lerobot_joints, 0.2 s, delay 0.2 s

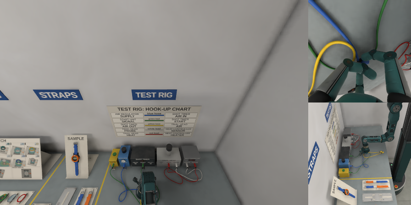R joints -7 -5 104 17 -102 79, 356 11 807, 14 -36 -92, 33 -86 39, 22, tips 0 30 106, 12 7 137, -12 7 136. Torso joints 753. Base. Head 0 33. Camera 120 0 1668, 84 0 -55, 0 -100 0
{"j1.pos": -7.2, "j2.pos": -5.2, "j3.pos": 103.6, "j4.pos": 17.1, "j5.pos": -101.8, "j6.pos": 79.3, "grip.pos": 15, "thumb_x.pos": 0.0, "thumb_y.pos": 29.6, "thumb_z.pos": 105.5, "index_x.pos": 12.0, "index_y.pos": 6.9, "index_z.pos": 136.6, "middle_x.pos": -12.3, "middle_y.pos": 7.1, "middle_z.pos": 136.5, "t1.pos": 752.9, "forward.pos": 0.0, "left.pos": 0.0, "turn_left.pos": 0.0, "pan.pos": 0.0, "tilt.pos": 33.2}

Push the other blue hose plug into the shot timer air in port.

{"j1.pos": -18.0, "j2.pos": -5.9, "j3.pos": 111.1, "j4.pos": 6.3, "j5.pos": -105.3, "j6.pos": 82.1, "grip.pos": 5, "thumb_x.pos": 0.0, "thumb_y.pos": 29.5, "thumb_z.pos": 106.2, "index_x.pos": -1.7, "index_y.pos": -0.9, "index_z.pos": 126.3, "middle_x.pos": 1.6, "middle_y.pos": -0.8, "middle_z.pos": 126.0, "t1.pos": 752.9, "forward.pos": 0.0, "left.pos": 0.0, "turn_left.pos": 0.0, "pan.pos": -0.1, "tilt.pos": 33.2}
